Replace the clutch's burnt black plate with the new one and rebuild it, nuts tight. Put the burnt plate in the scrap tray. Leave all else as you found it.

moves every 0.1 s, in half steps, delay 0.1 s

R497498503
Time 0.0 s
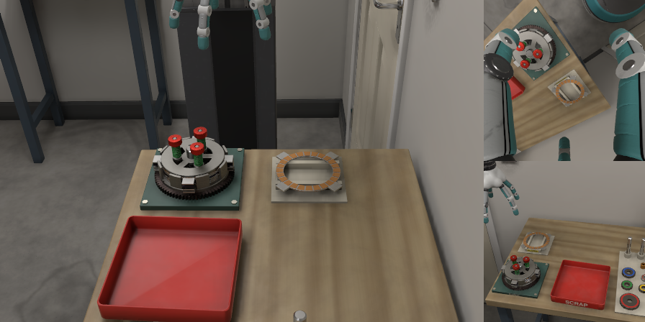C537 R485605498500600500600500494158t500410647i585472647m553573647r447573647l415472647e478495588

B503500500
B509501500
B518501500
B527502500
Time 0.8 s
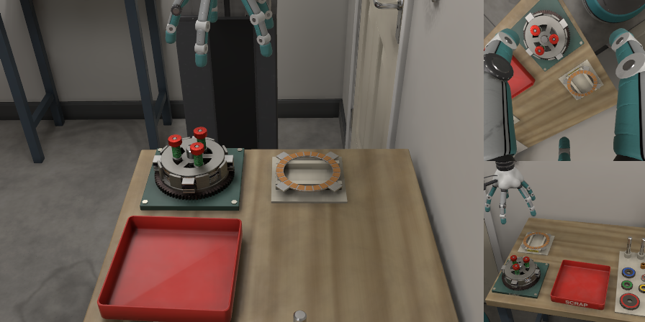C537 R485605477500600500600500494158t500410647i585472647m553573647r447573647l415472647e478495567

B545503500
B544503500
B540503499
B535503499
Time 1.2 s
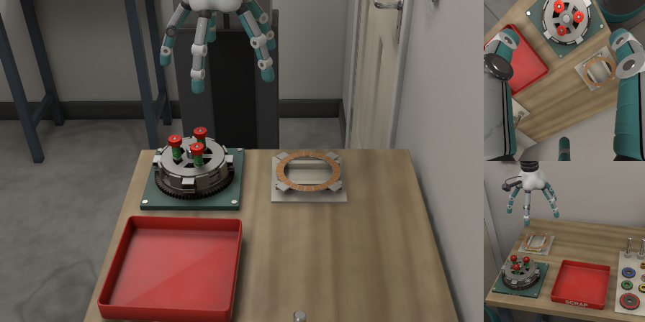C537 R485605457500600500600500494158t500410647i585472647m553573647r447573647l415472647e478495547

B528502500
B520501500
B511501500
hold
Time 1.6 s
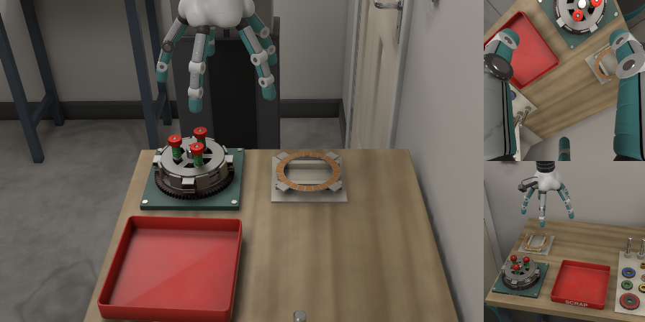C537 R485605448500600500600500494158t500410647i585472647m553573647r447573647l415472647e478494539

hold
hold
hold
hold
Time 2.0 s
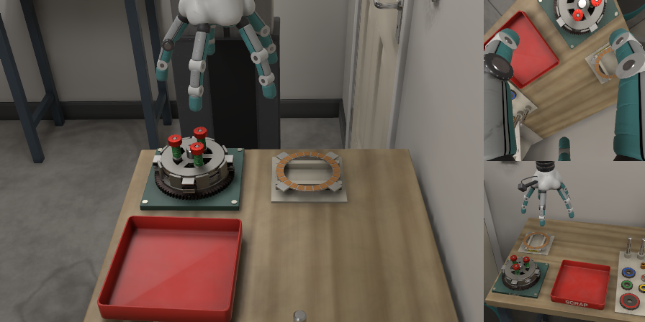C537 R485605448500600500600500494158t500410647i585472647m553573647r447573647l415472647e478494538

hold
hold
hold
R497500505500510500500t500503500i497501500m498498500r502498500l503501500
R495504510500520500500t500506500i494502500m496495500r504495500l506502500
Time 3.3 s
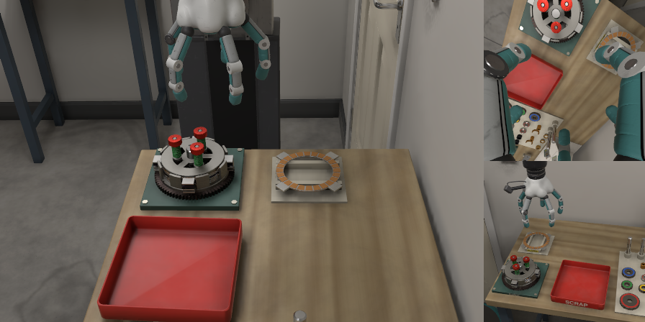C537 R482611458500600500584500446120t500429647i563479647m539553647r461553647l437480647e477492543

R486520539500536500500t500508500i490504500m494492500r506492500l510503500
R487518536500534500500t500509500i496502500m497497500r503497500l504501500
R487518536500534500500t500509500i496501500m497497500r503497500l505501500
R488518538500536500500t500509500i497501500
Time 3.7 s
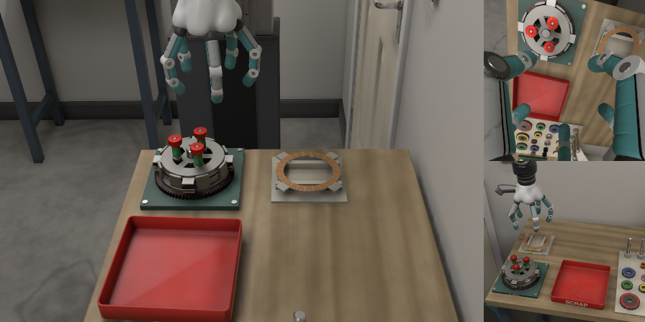C537 R480615465500600500569500427102t500437647i554483647m533546647r467546647l446483647e477490546

R488520538500536500500t500502500i490503499m494492499r506492499l510503499
R488520538500534500500t500519496i468510491m481473491r519473491l531510491
R487520536500534500500t500502500i500499500m501500500r499500500l499500500
R488518538500536500500i508497501
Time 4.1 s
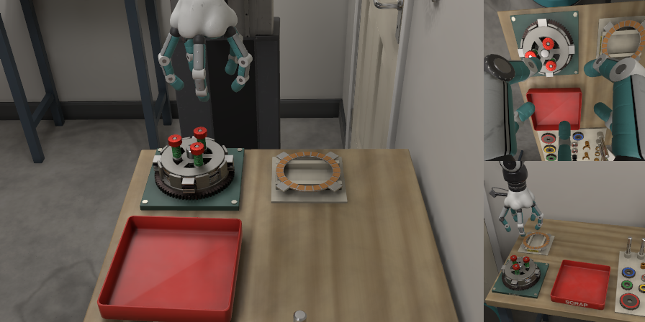C537 R478620473500600500546500411080t500447647i543486646m526537646r474537646l457486646e476489549

R488518538500536500500
R487518536500536500500t500497500
R488516532501536499500
R490514528500534500500
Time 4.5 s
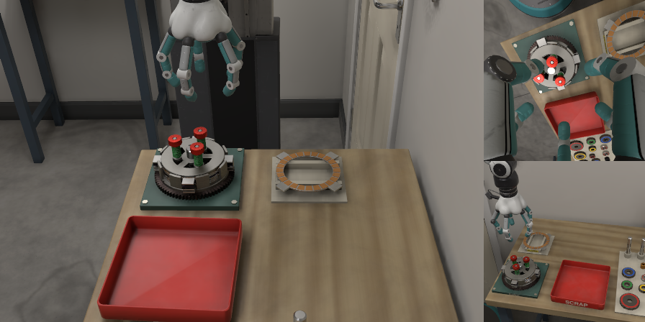C537 R475625481500600500517500401091t500446647i550483647m532543647r468543647l449484647e475488551

R491512526500534500500
R493508519500534500500
R495506515500530500500
R497504511500522500500
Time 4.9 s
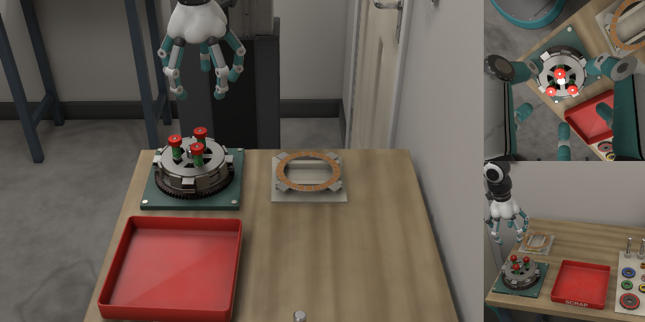C537 R474628486500600500490500400092t500446647i551483647m532543647r468543647l449483647e475488552

R495502507500512500500
hold
hold
hold
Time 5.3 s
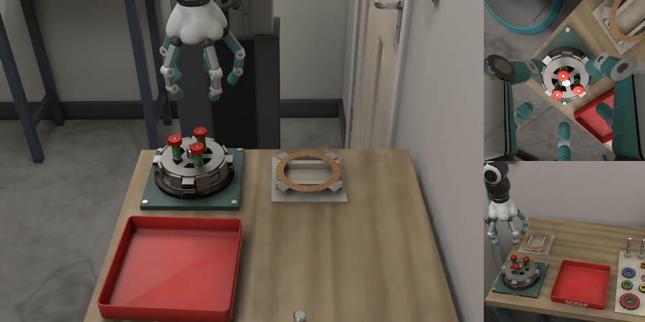C537 R473628487500600500482500402092t500446647i551483647m532543647r468543647l449483647e475488552

hold
hold
R498498504
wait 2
R497498503
hold
R497498503500502500500t500502500i498501500m499499500r501499500l502500500
R499500501499510499500t500505500i495502500m497496500r503496500l505502500
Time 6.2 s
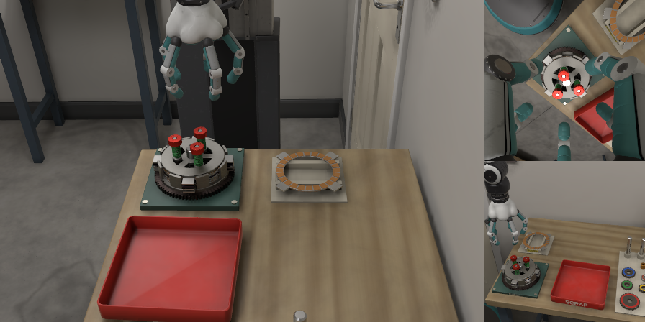C537 R473628487500600500482500402091t500446647i551483647m532543647r468543647l449483647e475488553

R499504501499520499500t500509500i492503500m495493500r505493500l508503500
R497508503500530500500t500511500i490503500m493491500r507491500l510503500
R496510501500536500500t500511500i489504500m493490500r507490500l511504500
R496514498500538500500t500511500i489504500m492490500r508490500l512504500
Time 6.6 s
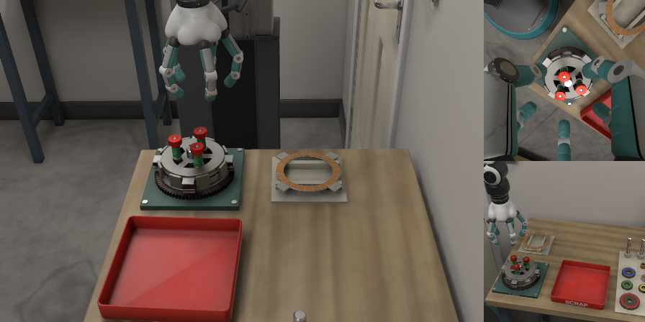C537 R473630487500600500465500406073t500456647i543486647m527536647r473536647l457486647e474488551

R494516500500538500500t500511500i489504500m493490500r507490500l512504500
R494518500500538500500t500511500i488504500m493490500r507490500l512504500
R494518500500536500500t500511500i488504500m493490500r507490500l512504500
R494518500500536500500t500511496i484505494m490486493r510486493l516505493
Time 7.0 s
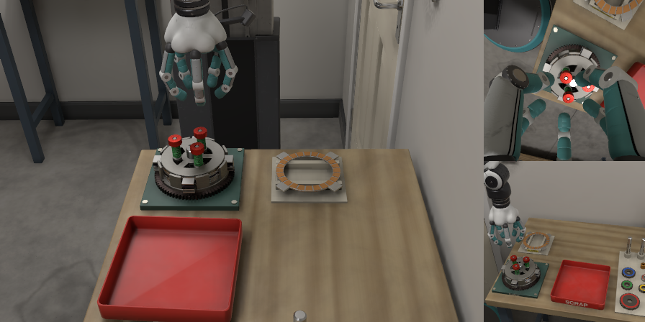C537 R472634486500600500440500420046t500470647i530491647m518525647r482525647l471491647e474490547

R496518501499538499500t500501500i499500500m499499500r501499500l502500500
R496518501499538499500t500501500i500500501m499500500r501500500l501500500
R494518500500538500500t500509497i488504495m493490495r507490495l511504495
R494518500500538500500t500527484i465511474m479471474r522471474l534511474
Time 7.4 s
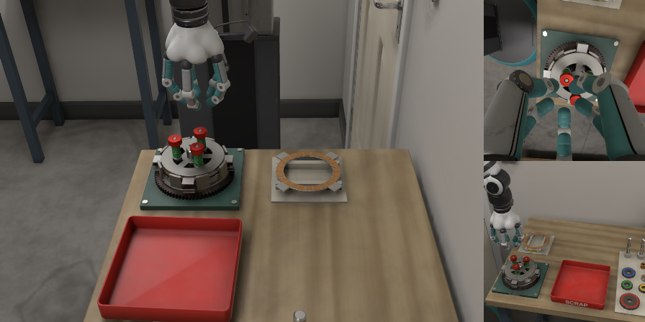C537 R472638486501600500421500438033t500475646i523493646m514519646r486519646l478493646e474491544

R494518500500536500500t500499501i501499501m501502501r499502501l498499501
R494518500500536500500m508511507r492511507l487496507
R494516500499538501500
R496512501499538501500
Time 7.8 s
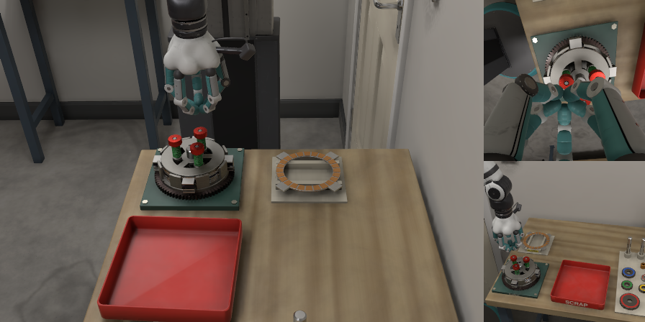C537 R471643485500600500406500467024t500479645i518493645m511516644r489516644l482494644e473494539

R499510501500536500500i503500501
R497508500499530499500
R497506500499524499500
R497502503500514500500
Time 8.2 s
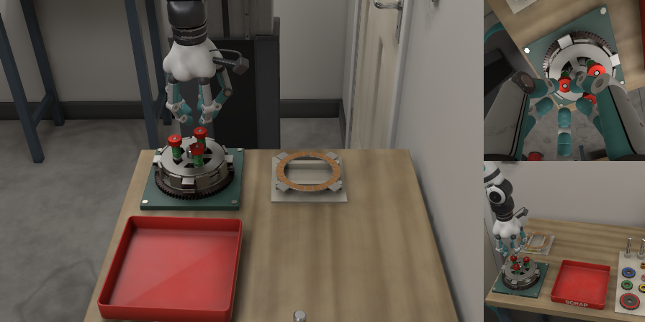C537 R470645485500600500400500491032t500476646i522493646m514519646r486519646l477493646e473495537

hold
hold
R500508503500510500500
R500520503500520500500
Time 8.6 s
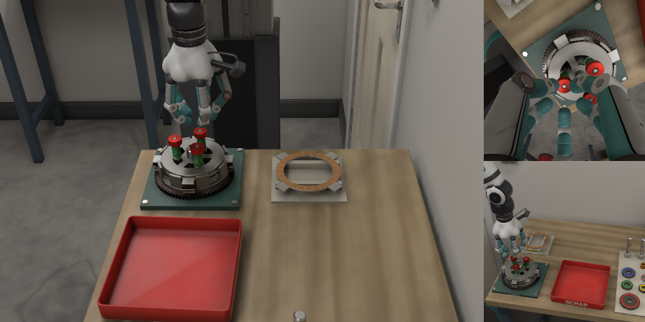C537 R470646485500600500400500496032t500476646i522493646m514519646r486519646l477493646e473495536

R499528501500528500500
R499530501500532500500
R500528503499530499500
R500522503499526499500
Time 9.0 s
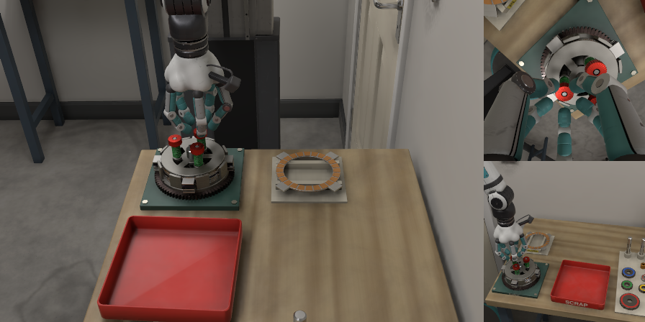C537 R471652485500600500402500518032t500476646i523493646m514519646r486519646l477493646e473499531

R497510503500522500500
R497502503500518500500t500501500i499500500m499499500r501499500l501500500
R499498501t500505500i496502500m498497500r503496500l504501500
hold
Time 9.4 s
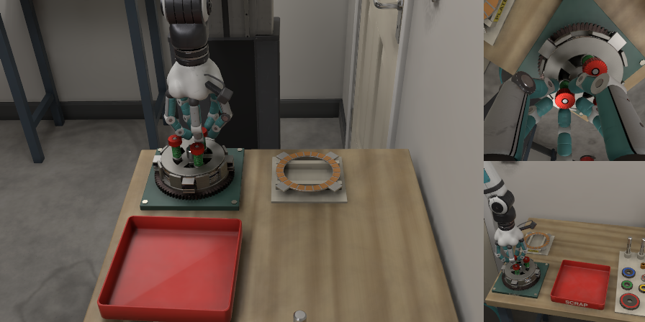C537 R471654485500600500405500532032t500476646i522493646m514519646r486519646l477493646e472500530

Rt500505500i496502500m497496500r503496500l504501500
Rt500505500i499500500m497497500r503496500l504502500
Rt500499500m500501500r500499500l504502500
Rt500499500m501501500l504502501
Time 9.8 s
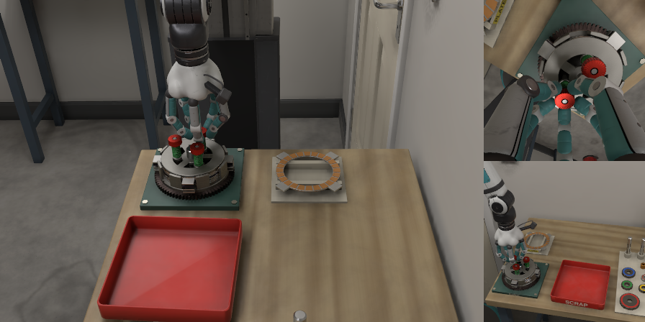C537 R471654485500600500406500533023t500481647i519494647m512516647r489516647l482494647e472500530

Rt500507496i491503495m495492495r505492495l507502496
Rt500512494i484505491m490486492r510487491l513504491
R499500501500492500500t500513494i483506491m489485491r510486491l515505490
R499498501500456500500
R497498503500418500500r510487491
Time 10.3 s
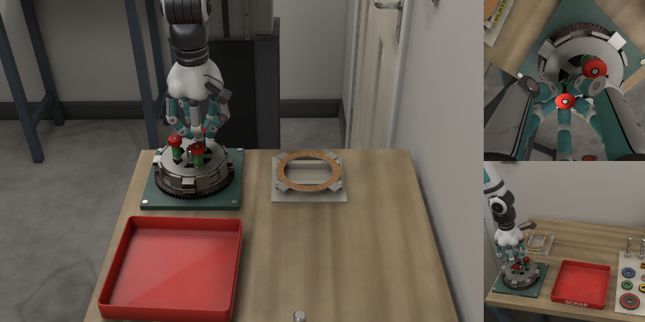C537 R471655485500600500405500531020t500482646i518494646m511516646r489514646l483494646e472500529

R497498503500400500500t500512494i483504491m492485491r512487491
R497498503500396500500r513487490l515507490
R499498501499396499500t500513493i482504490m492483490r514486489l516508490
R499498501499396499500t500515491i479505488m490481488r515484487l518508488
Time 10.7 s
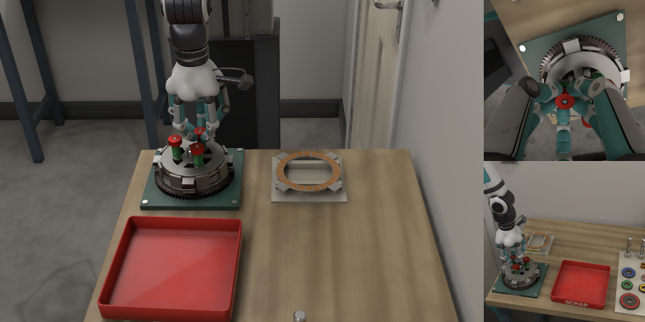C537 R471654485500600500412500453020t500482646i518495646m510516646r489514646l484494646e472500530

R499498501500396500500t500516491i478506487m489480487r515482486l519508487
R499498501499396501500
R499498501500396500500
R500498503500398500500l519507488
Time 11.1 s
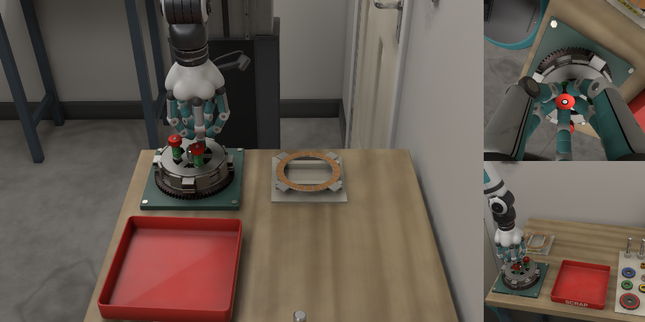C537 R470654485500600500471500404020t500483646i517494646m510516646r489514646l484495646e472500530

R500498503500398500500
R500498503500396500500
R500498503500396500500
R500498503500396500500
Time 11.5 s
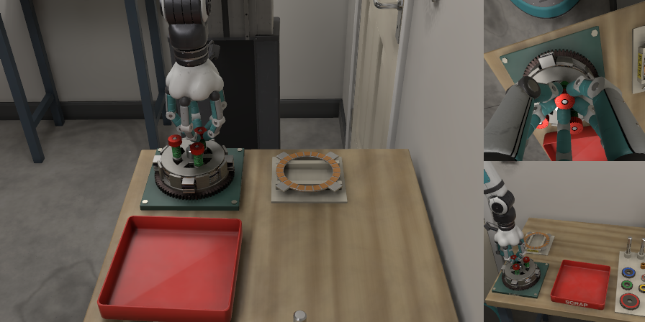C537 R470654485500600500538500408020t500483646i517494646m510516646r489514646l484495646e472500530

R500498503500396500500
R500498503500396500500
R500498503500396500500
R498498504499398499500
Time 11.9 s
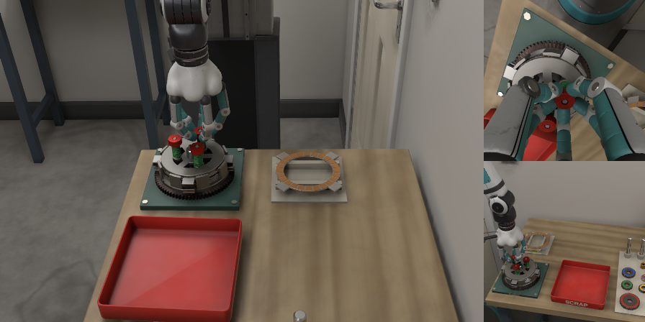C537 R470654485500600500596500472020t500483646i517494646m510515646r489514646l484495646e472500529

R498498504499398499500
R498498504499396501500t499516491l518508489
R498498504499396501500
R498498504500396500500
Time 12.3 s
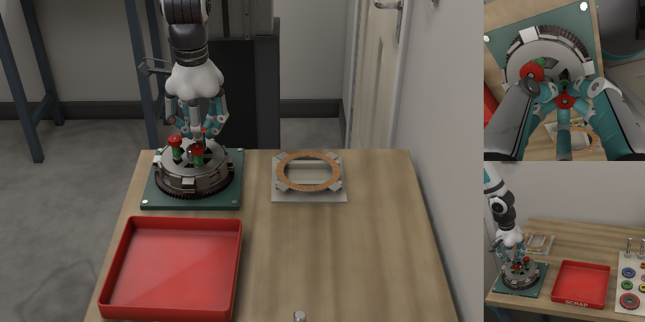C537 R470654485500600500592500539020t500483646i517494646m510516646r489514646l483495646e472500530

R498498504500402500500t499513493i483505490m491483490r513486489l515506491
R498498504500436500500t500505498i493502497m497493497r505494497l506502497
R498498504500476500500t500499500i501500500m500501500r500501500l499500500
hold
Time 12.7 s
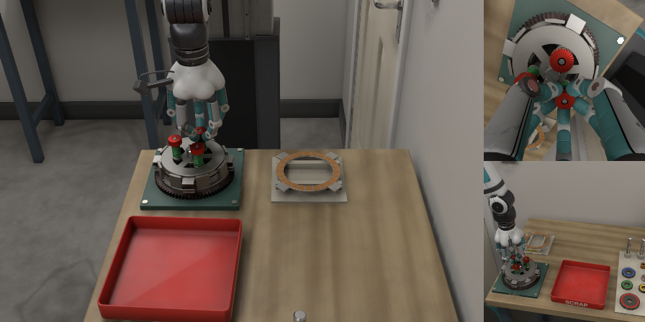C537 R471654485500600500547500588021t500482647i518494646m510516646r488514647l483494646e473500530

R498498504500504500500t500500499m501501499r500501499
R497498503500538500500t500500499i500500499l500500499
R497498503500580500500t500498499i502499499m502502499r499502499l498500499
R499498501499600499500t500497499i503499499m502502500r498502499l498499499
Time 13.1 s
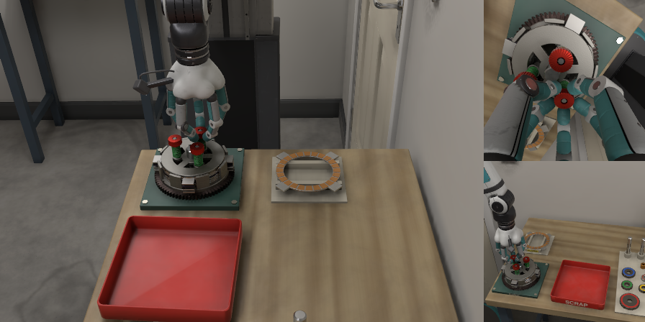C537 R470654485500600500564500577025t500480646i519494646m511517646r488516646l480494647e473500530

R499498501499604499500i503499500r498502500l498499499
R499500501500604500500t500499500l499499500
R499500501501604499500t500499501i501500501m501500501r500501501
R500498503501604499500r500501501l499500501
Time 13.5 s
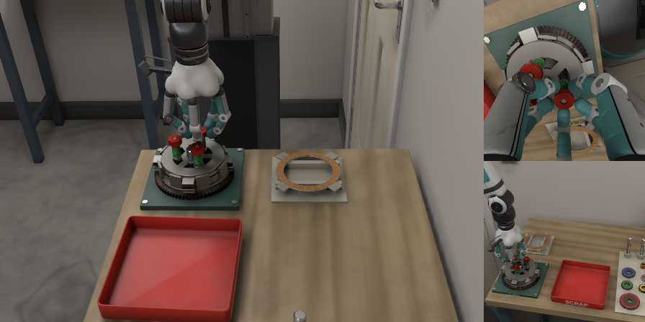C537 R470654485500600500600500509030t500477646i522493646m513519646r486518646l479493646e472500530

R499498501500604500500
R499498501500604500500
R499498501500604500500
R499498501500604500500
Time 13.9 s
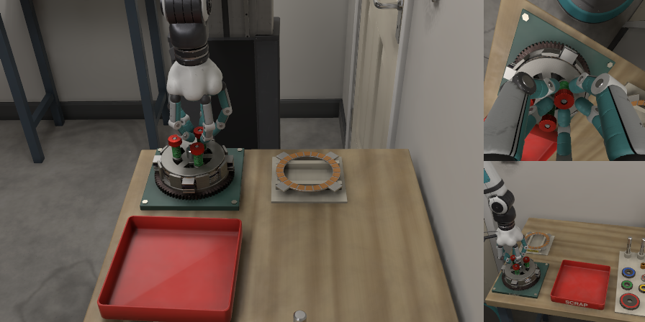C537 R471654485500600500582500443031t500476647i522493647m513519647r486519647l478493646e472500530

R497498503500604500500
R497498503500604500500
R499500501500604500500
R500500503500604500500
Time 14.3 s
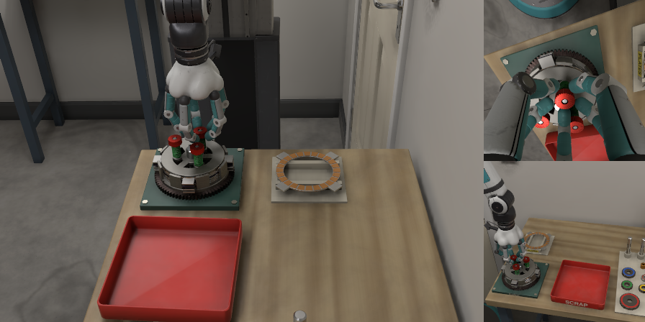C537 R470654485500600500517500401031t500476647i522493647m513519647r486519647l478493646e473500530

R500498503499604499500
R499498501499604499500
R497498503500604500500
R497498503501604499500
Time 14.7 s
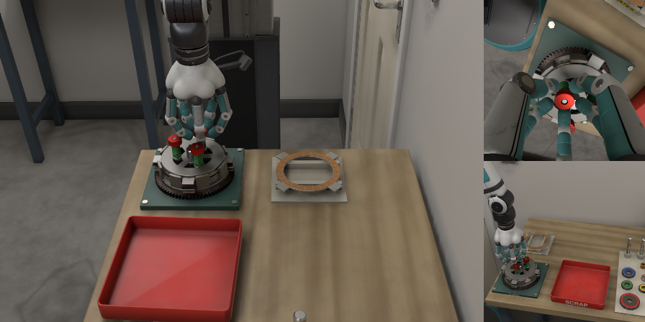C537 R471654485500600500434500425031t500476647i522493647m513519647r486519647l478493646e473500530

R499498501500604500500
R499498501500604500500
R500498503500604500500
R499498501500604500500
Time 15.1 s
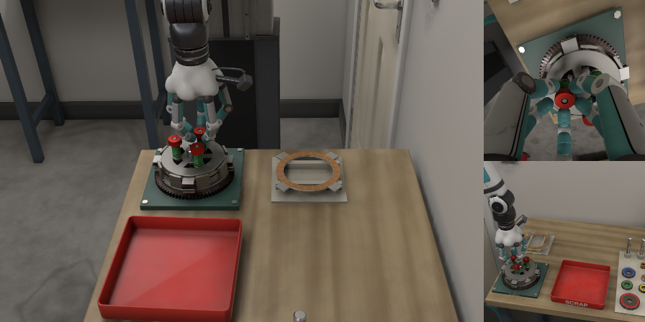C537 R471654485500600500401500485031t500476647i522493647m513519647r486519647l478493646e473500530

R499500501500604500500
R499500501500604500500
R499498501500604500500
R497498503500604500500
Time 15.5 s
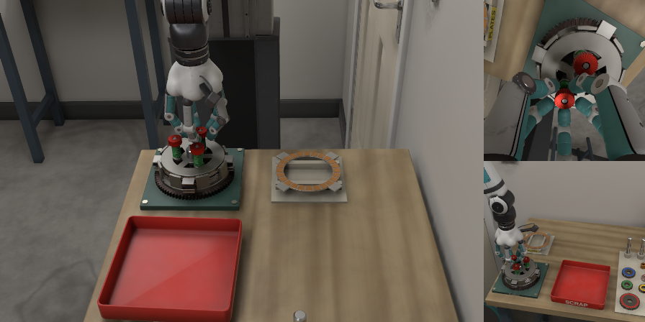C537 R471654485500600500427500568031t500476647i522493646m513519647r486519647l478493646e473500530

R497498503500576500500t500504500i497501500m498497500r503497500l503501500
R500498503500532500500t500505500i496501500m497496500r503496500l505501500
Rt500505500i495502500m497496500r503496500
Rt500505500i495502500m497496500r503495500l505501500
